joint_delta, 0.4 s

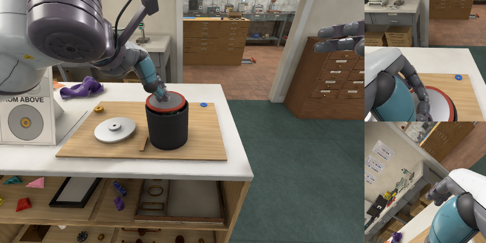R joints 76 29 12 136 76 -90 94, 590 -158 1200, 8 98 -18, 99 -10 -10, 119, tips 21 -14 152, 30 130 154, 6 130 155. L joints 125 62 -67 137 -117 88 -69, 640 153 1051, 24 -45 -86, -88 -47 1, 0, tips 24 -45 134, 28 -66 136, 9 -56 78. Torso joints 289. Camera 261 19 1254, 79 18 -58, 22 -98 0

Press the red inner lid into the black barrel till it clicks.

L496500498503494498503501t503479488i504519487m500500500
